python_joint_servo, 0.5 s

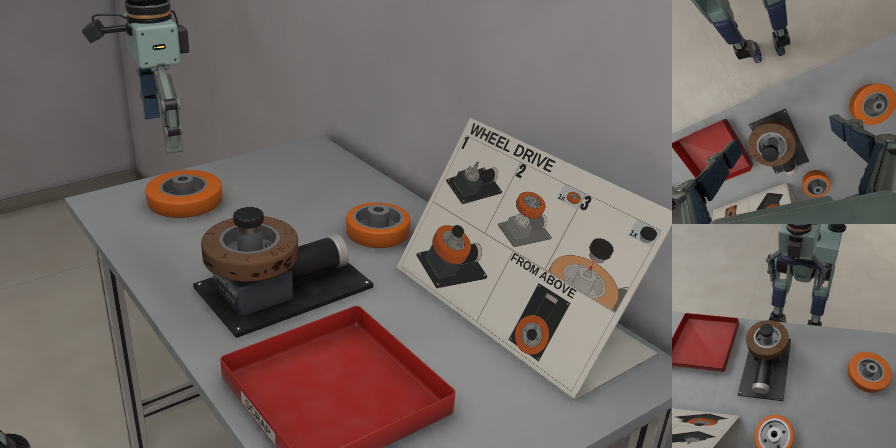R joints -14 11 -8 108 2 61 5, 451 52 298, 0 0 -100, 0 100 0, 138. Torso joints 416. Base. Camera 237 -1091 779, 36 79 -49, 91 -41 0
arm.servo_j([-0.246, 0.190, -0.139, 1.888, 0.030, 1.065, 0.095])
arm.gripper.move(0.138)
torso.move(0.416)
base.move(0.000, 0.000, 0.000)

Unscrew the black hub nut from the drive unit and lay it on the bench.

arm.servo_j([-0.208, 0.291, -0.173, 1.799, 0.056, 1.056, 0.158])
arm.gripper.move(0.097)
